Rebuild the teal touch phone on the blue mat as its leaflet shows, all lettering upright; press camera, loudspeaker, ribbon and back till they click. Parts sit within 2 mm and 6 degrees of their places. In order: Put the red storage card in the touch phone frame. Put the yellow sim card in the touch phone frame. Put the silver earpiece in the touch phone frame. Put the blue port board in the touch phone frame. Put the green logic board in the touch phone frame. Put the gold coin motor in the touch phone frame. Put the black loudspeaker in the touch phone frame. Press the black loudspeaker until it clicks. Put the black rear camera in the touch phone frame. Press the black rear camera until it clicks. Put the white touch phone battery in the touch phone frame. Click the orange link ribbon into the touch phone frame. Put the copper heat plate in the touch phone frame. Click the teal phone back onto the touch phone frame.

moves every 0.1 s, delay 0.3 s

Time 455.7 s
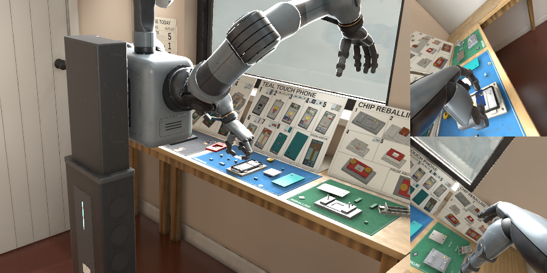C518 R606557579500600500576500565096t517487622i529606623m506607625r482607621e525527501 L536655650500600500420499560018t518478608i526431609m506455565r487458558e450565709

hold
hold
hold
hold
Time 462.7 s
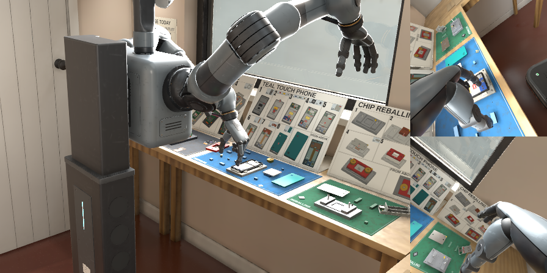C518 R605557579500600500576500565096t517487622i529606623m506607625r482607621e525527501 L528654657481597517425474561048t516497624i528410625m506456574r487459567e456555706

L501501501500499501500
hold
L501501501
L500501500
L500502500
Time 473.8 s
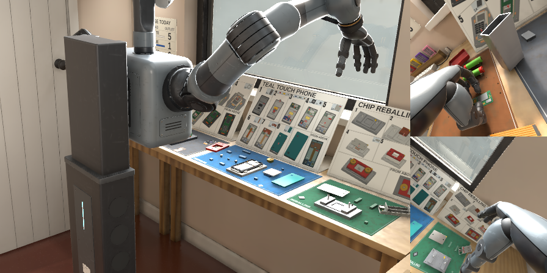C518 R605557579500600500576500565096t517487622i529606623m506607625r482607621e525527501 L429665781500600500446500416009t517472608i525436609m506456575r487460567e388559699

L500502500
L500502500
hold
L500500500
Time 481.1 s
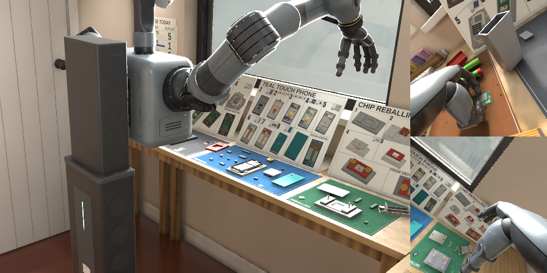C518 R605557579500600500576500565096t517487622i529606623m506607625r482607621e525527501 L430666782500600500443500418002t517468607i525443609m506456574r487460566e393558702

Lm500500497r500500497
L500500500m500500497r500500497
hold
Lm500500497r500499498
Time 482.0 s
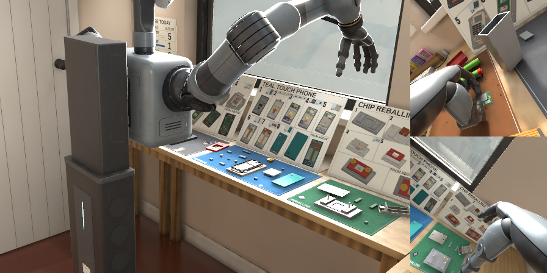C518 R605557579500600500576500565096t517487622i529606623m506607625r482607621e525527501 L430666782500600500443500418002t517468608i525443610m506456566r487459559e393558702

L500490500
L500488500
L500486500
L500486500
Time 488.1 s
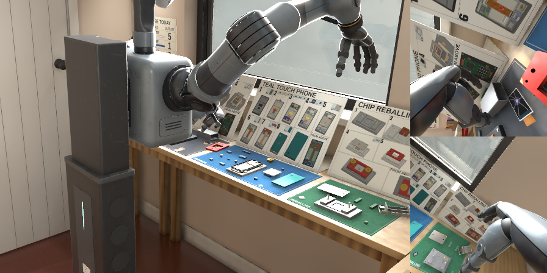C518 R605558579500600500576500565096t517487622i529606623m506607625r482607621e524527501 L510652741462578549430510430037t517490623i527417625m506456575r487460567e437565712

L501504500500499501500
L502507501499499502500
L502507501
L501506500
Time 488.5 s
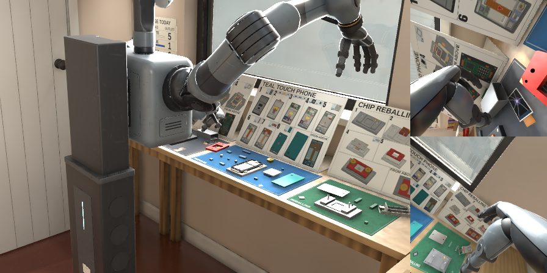C518 R605557579500600500576500565096t517487622i529606623m506607625r482607621e524527501 L511652741462578550430511430037t517490623i527417625m506456575r487460567e438565712

hold
hold
L500500500
hold
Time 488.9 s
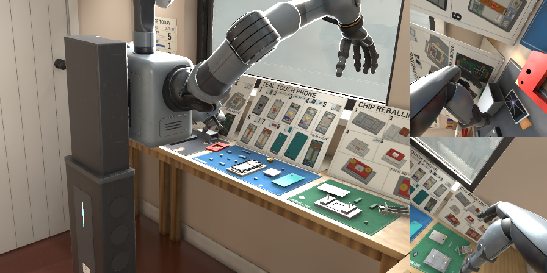C518 R605558579500600500576500565096t517487622i529606623m506607625r482607621e524527501 L511655741460577549430509429037t517490623i527417625m506456575r487460567e440567712

hold
L500502500
L500504500
L500504500
L500504500
L500504500
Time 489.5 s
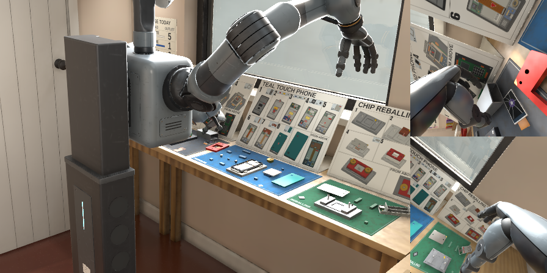C518 R605558579500600500576500565096t517487622i529606623m506607625r482607621e524527501 L511656741460578549430509429037t517490623i527417625m506456575r487460567e440567712

L500505500
L500505500
L499505500
L499504500
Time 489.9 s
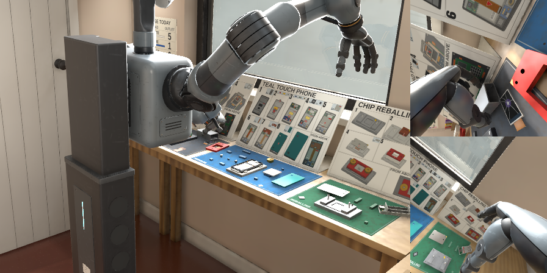C518 R605558579500600500576500565096t517487622i529606623m506607625r482607621e524527501 L511658741460578549430509429037t517490623i527417625m506456575r487460567e440568711

L500503500e505499500
Re501501500 L500503500
L500502500
L500502500
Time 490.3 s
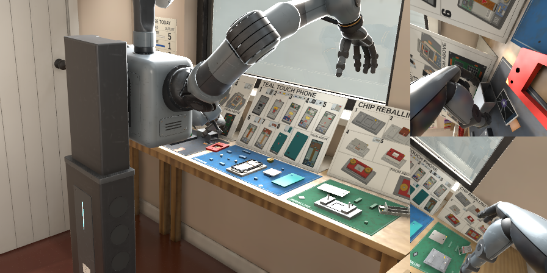C518 R605558579500600500576500565096t517487622i529606623m506607625r482607621e524527501 L511660741460578549430509429037t517490623i527417625m506456575r487460567e441570711

hold
R500499500
hold
L500499500
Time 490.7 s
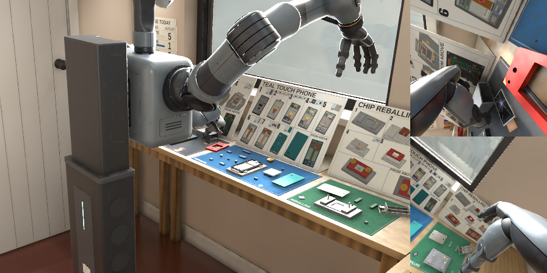C518 R605558579500600500576500565096t517487622i529606623m506607625r482607621e525527501 L511661741460578549430509429037t517490623i527417625m506456575r487460567e442569711

hold
hold
hold
Lt500494500i500505500
L499500499
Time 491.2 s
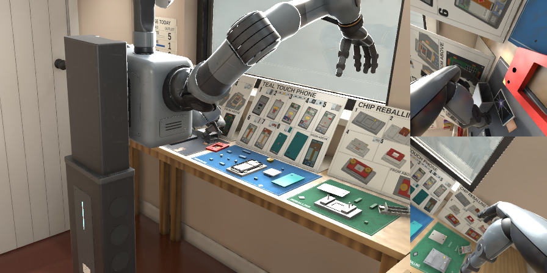C518 R605557579500600500576500565096t517487622i529606623m506607625r482607621e525527501 L511661741460578549430509429037t517490623i527417625m506456575r487460567e442569711

hold
Lt500497500i500505499
L500500500t500497500i500505500
Lt500502500i500501500
Lt500496500i499505500m500500499r500500499
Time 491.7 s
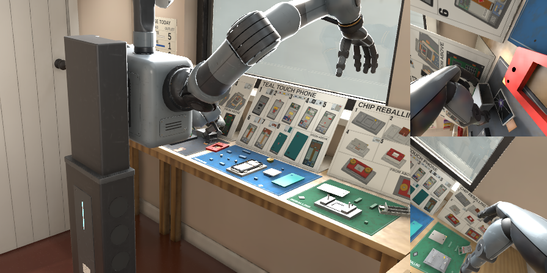C518 R605557579500600500576500565096t517487622i529606623m506607625r482607621e525527501 L511661741460578549430509429030t517485623i526422625m506456575r487460567e442569711

Lt501489499i499510498m500500497r500500497
Lt501484498i499515497
Lm500500497r500500497
Lt502483497i499516497m500500497r500500497
Lm500500497r500500497
Lm500500497r500500497
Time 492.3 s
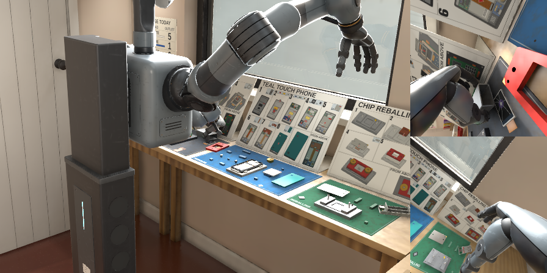C518 R605557579500600500576500565096t517487622i529606623m506607625r482607621e525527501 L511661741460578549430509429027t516484623i526425625m506456573r487460565e442569711

L500498500m500500497r500500497
L500496500
L499493499m500500497r500499498
L498490498
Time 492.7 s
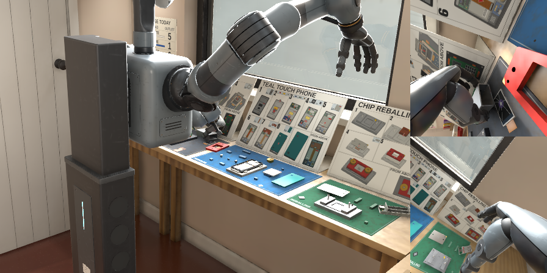C518 R605557579500600500576500565096t517487622i529606623m506607625r482607621e525527501 L511661741460578549430509429026t516483623i526425625m506456569r487460561e442569711

L497487498
L497485498t503484498m500499498r500499499
L496483496500499501500
L495482496
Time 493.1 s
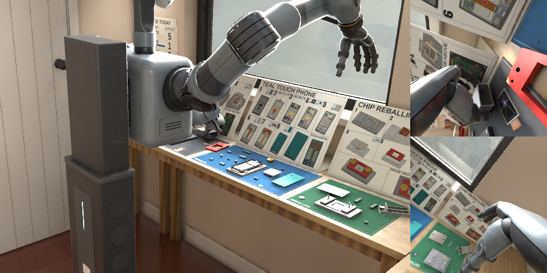C518 R605557579500600500576500565096t517487622i529606623m506607625r482607621e525527501 L511658741460578549430509429026t516483623i526425625m506456565r487459558e441567711

L496484496500500500500r500499499
L496488497
L498493498
hold
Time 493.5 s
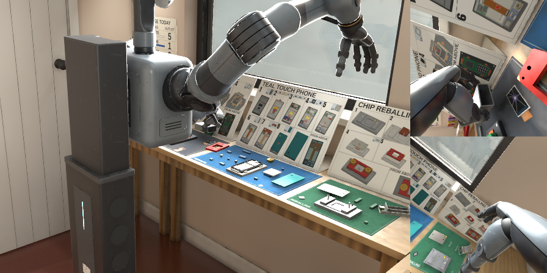C518 R605557579500600500576500565096t517487622i529606623m506607625r482607621e525527501 L509651739459577549431509429027t516483624i526425625m506455564r487458557e438564712

hold
hold
L498497501500498498500
L495494502501495495500
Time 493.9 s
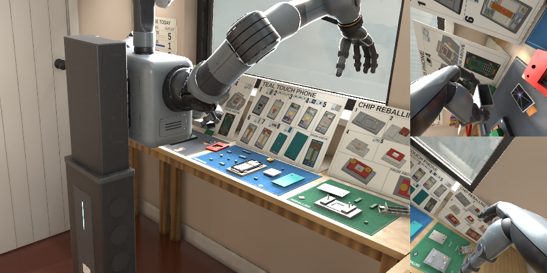C518 R605557579500600500576500565096t517487622i529606623m506607625r482607621e525527501 L508648738460578549430509429027t516483624i526425625m506455564r486457557e436562712

L492491503501491491500
L489489504502488488500
L487488505502487487500
L486489506502487487500
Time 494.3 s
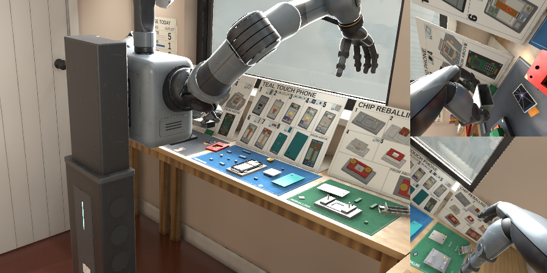C518 R606557579500600500576500565096t517487622i529606623m506607625r482607621e525527501 L507647739461579548433511426027t516483624i526425625m506455564r486457557e434562712

L486489507502488487500
L485489508502488487500
L484490508502487487500
L484491508502487487500e486494499
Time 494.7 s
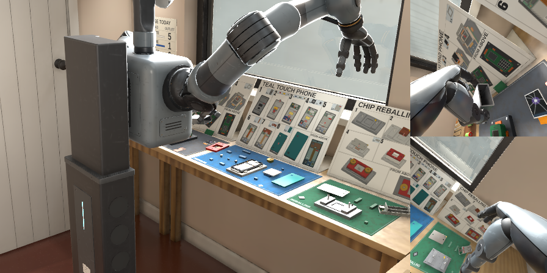C518 R605557579500600500576500565096t517487622i529606623m506607625r482607621e525527501 L502642741468584543452525416027t516483624i526425625m506455564r486457557e428561712

L484492509502487487500
L483492510502487487500
L482493510502487487500
L482494510502488487500
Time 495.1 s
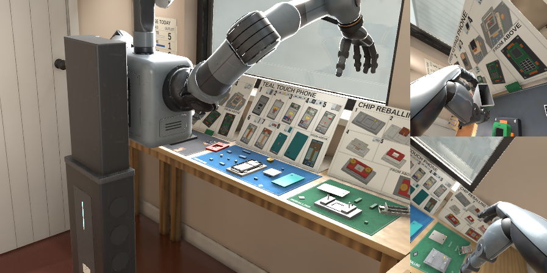C518 R605557579500600500576500565096t517487622i529606623m506607625r482607621e525527501 L496638744477588541474535410027t516483624i526425625m506455564r486457557e421560712

L482494510502488487500t504484497
L481495511501487487500
L482496511501487487500
L482497511502487488500
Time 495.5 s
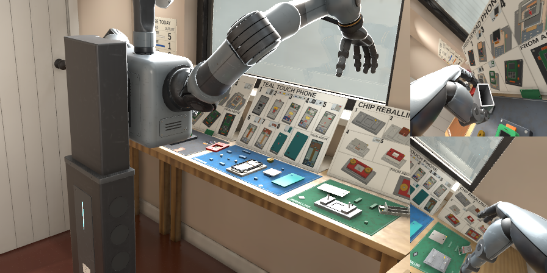C518 R605557579500600500576500565096t517487622i529606623m506607625r482607621e525527501 L489635748487590541499541409027t516483624i526425625m506455564r486457557e415559710

L481498511502487488500
L482498511502487487500
L482500510502487487500
L482500511502488487500
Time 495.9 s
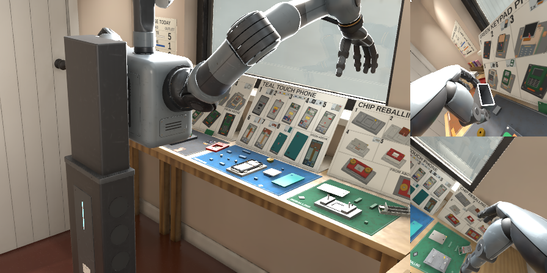C518 R605557579500600500576500565096t517487622i529606623m506607625r482607621e525527501 L481633753497591542525541412027t517483623i526425625m506455564r486457557e409558709

L482501511502488487500
L483502511502487487500
L484503510502487487500
L484503510502487487500
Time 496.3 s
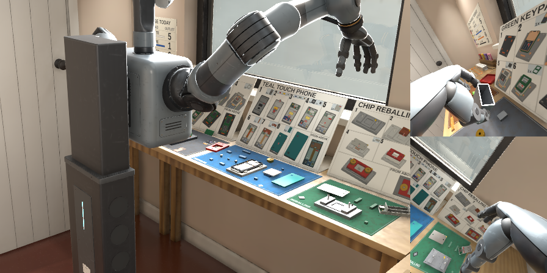C518 R605557579500600500576500565096t517487622i529606623m506607625r482607621e525527501 L473633757506589545549537421027t517483623i526425625m506455564r486457557e404558707

L485505509501487487500
L487506508501488487500e491507497
L491506506501491490500e488519497
L492505505501492492500e484527496
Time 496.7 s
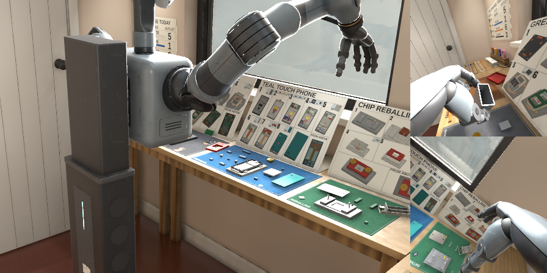C518 R605557579500600500576500565096t517487622i529606623m506607625r482607621e525527501 L466634762514585550570527434027t517483623i526425625m506455564r486457557e400558706

L492504504501493493500e486528495
Re500502499 L492504504501493493500e486530493
L492506505502491490500e485540490
L490509507502488488500e485549486
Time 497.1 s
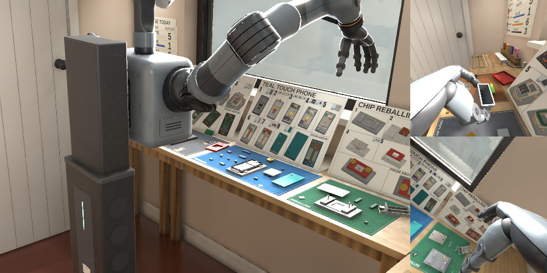C518 R606557579500600500576500565096t517487622i529606623m506607625r482607621e525527501 L462636765520582554582516446027t517483623i526425625m506455564r486457557e396565704

L488511507502487487500t501484497e490551484
L489511506503487487500e495551482
L492511505503487488500e501550481
L495511503502488489500e504544481
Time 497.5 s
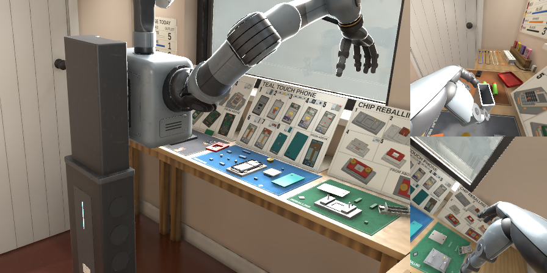C518 R605557579500600500576500565096t517487622i529606623m506607625r482607621e525528500 L459639767524577559590505457027t517483623i526425625m506455564r486457557e390581700

L497509502501492492500e505531485
L498506501501495495500e504520490
hold
L500500500501499499500
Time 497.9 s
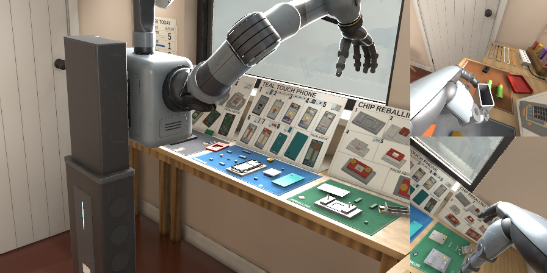C518 R605557579500600500576500565096t517487622i529606623m506607625r482607621e525528500 L455644770525571566596489475026t516483623i526425625m506455564r486457557e389602692

L501499500t504484497
hold
hold
hold
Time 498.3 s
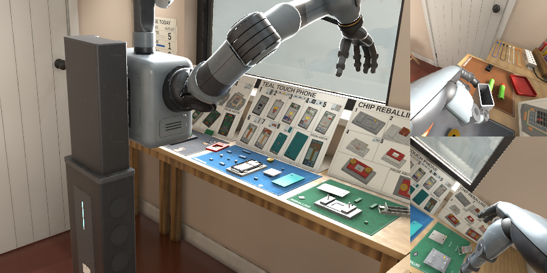C518 R605557579500600500576500565096t517487622i529606623m506607625r482607621e525528500 L454645770525569568597484479026t516483623i526425625m506455564r486457557e390607689

L500501499
L501502497e502506497
L502504496e503510495
L503504497e504510495
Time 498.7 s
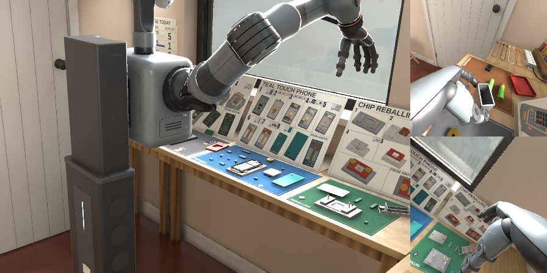C518 R605557579500600500576500565096t517487622i529606623m506607625r482607621e525528500 L454645770526569568597484480026t517483623i526425625m506455564r486457557e390607689

L503504497e504509495
L503504497e503508495
L502504497e503509494
L501503498e503509494
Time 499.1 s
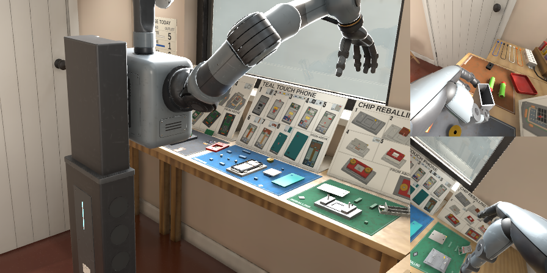C518 R605557579500600500576500565096t517487622i529606623m506607625r482607621e525528500 L455647769526569568597484479026t517483623i526425625m506455564r486457557e391610688

L500503499e503508495
L500499500e499498501
hold
hold
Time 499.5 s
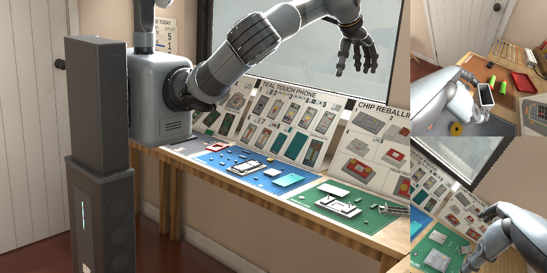C518 R605557579500600500576500565096t517487622i529606623m506607625r482607621e525528500 L456648768526568568597485479026t517483623i526425625m506455564r486457557e393614685

hold
hold
L500500500
Lt502490499i499510498
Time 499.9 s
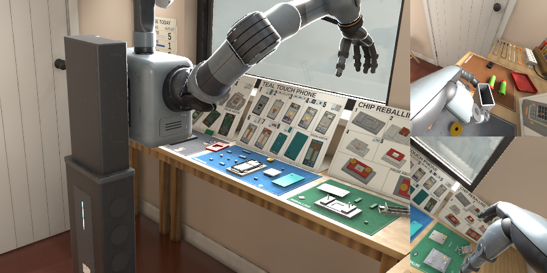C518 R605557579500600500576500565096t517487622i529606623m506607625r482607621e525528500 L456648768526569568597484479027t517483623i526425625m506455564r486457557e393614686

Lt500498500i500502500
Lt500501500i500499500
Lt500501500i500499500
Lt500502500i500498500
Lt500502500i500498500
Lt501507500i501493500m500501503r500501503
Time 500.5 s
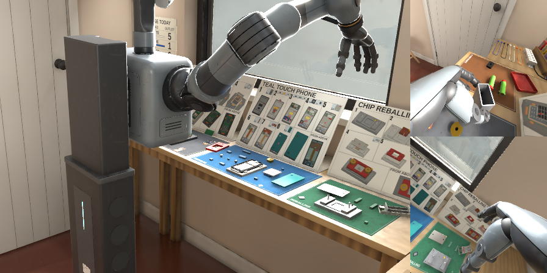C518 R605557579500600500576500565096t517487622i529606623m506607625r482607621e525528500 L456648768526569568597484479029t517485623i526423625m506455564r486457557e393614686

Lt500506500m500500506r500501505
Lt500504500m500500506r500501505
Li500499500m500500506r500501505
Lm500500505r500501505
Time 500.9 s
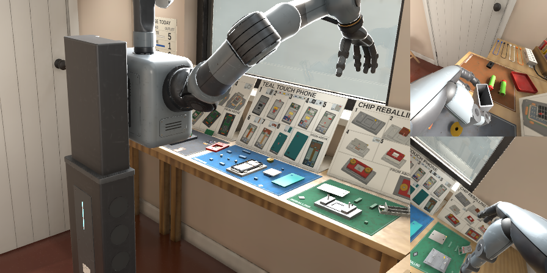C518 R605557579500600500576500565096t517487622i529606623m506607625r482607621e525528500 L456648768526569568597484479036t517489624i527418625m506456565r487458558e393614686

Lm500500504r500501504
hold
hold
hold
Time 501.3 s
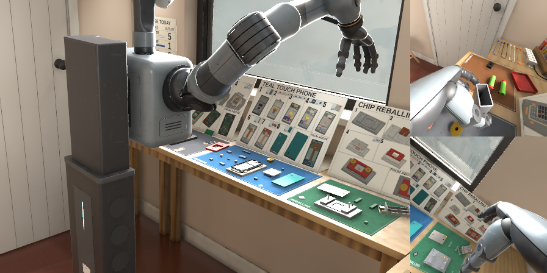C518 R605557579500600500576500565096t517487622i529606623m506607625r482607621e525528500 L456648768526569568597484479040t517492623i527416625m506456573r487459565e393614686

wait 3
L499498498
L499496496e499506494
L497493493e500511490
L496491490499500500500e499513487
L495486488e499512486
L494481486e499512486
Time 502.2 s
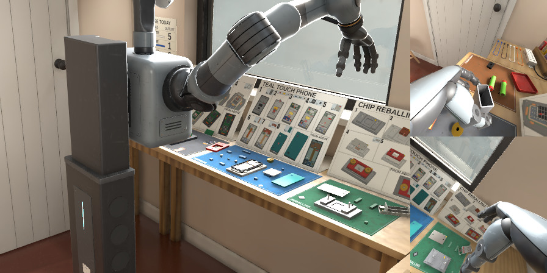C518 R605557579500600500576500565096t517487622i529606623m506607625r482607621e525528500 L456647767526569568597484479040t517492623i527416625m506456574r487460566e393614685

L493477485e501514484
L494474485e505516484
L495472486e510516485
L495474489e513515488
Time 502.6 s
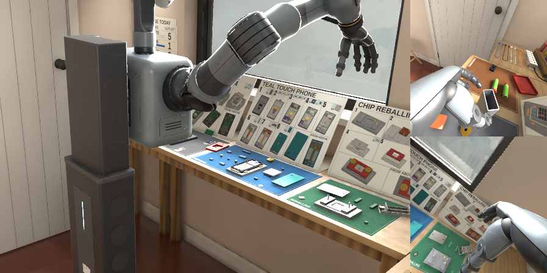C518 R605557579500600500576500565096t517487622i529606623m506607625r482607621e525528500 L454641762526569567596484479040t517492623i527416625m506456574r487460566e392620679

L497484494e509509493
hold
hold
hold
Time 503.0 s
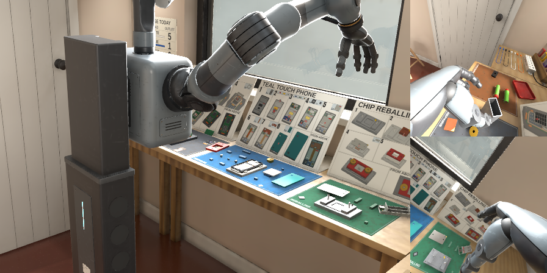C518 R605557579500600500576500565096t517487622i529606623m506607625r482607621e525528500 L452630756526569567596484479040t517492623i527416625m506456574r487460566e396626673

hold
L504499500500502500500
L514498501499507501500
L526498502497515503500e502494512
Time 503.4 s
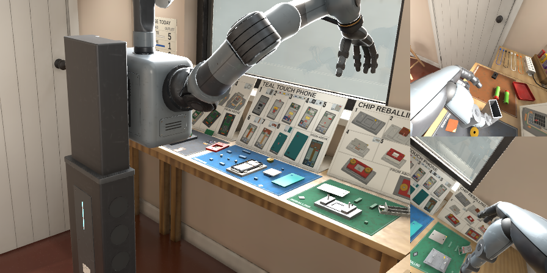C518 R605557579500600500576500565096t517487622i529606623m506607625r482607621e525528500 L451628756526569568597484479040t517492623i527416625m506456574r487460566e397627672

L539498501496523506500e502489518
L551497498495530508500e504486522
L560497494495536510500e506482525
L564498488495542513500e506477528
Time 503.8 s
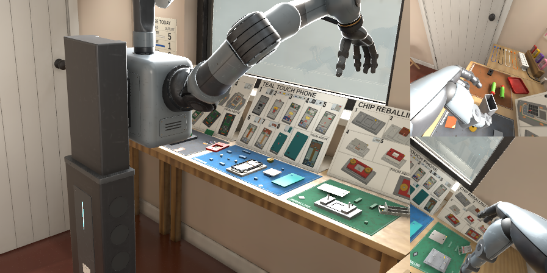C518 R605557579500600500576500565096t517487622i529606623m506607625r482607621e525528500 L458628756532571563594486469040t517492623i527416625m506456574r487460566e398626675

L565500482496547516500e505471530
L562502476497550518500e505466531
L553504472498551520500e505461531
L542507471499551521500e503457528
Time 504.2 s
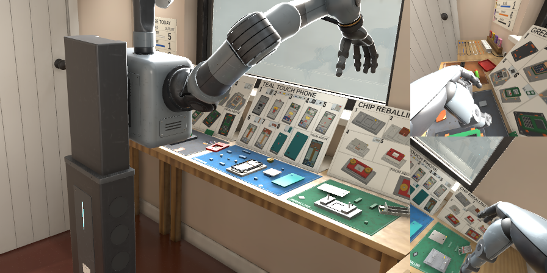C518 R605557579500600500576500565096t517487622i529606623m506607625r482607621e525528500 L483628753545582536568495427039t517492623i527416625m506456574r487460566e400618685

L529509472499550520500e501452525
L516509476499548519500e499449521
L504507483499545517500e495450515
L494504491500541514500e493448510
